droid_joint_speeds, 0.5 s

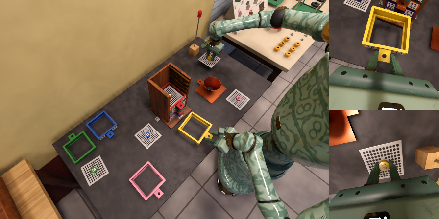R joints 39 60 -46 81 95 -94 -17, 445 -468 75, -1 0 -100, 85 -53 0, 26. L joints 33 36 -70 120 30 -79 73, 410 73 89, 58 -29 -77, -45 -89 -1, 31. Torso joints 367. Base. Camera 564 385 895, 10 -46 -88, -98 -19 -1

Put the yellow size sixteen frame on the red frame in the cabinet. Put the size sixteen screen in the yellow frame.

[0.23, -0.04, -0.16, 0.65, 0.26, -0.44, 0.94, 0.88, 0.44, 0.07, 0.18, 0.14, 0.78, -0.16, -0.30, 0.86, -0.001, 0.000, 0.000, 0.000]
